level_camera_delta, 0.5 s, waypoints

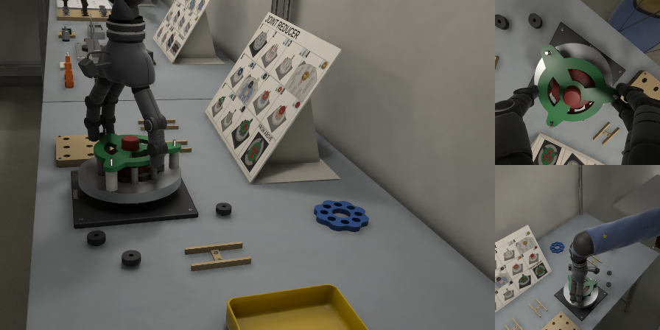R -179 351 839, 0 100 0, -74 0 67, 134, tips 0 -79 177, 15 79 178, -15 77 179. Base. Camera 450, 3 41 91, 100 -8 0

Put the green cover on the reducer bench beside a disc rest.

R499483500500499500485t500512502i500489502m500492501 B500500500
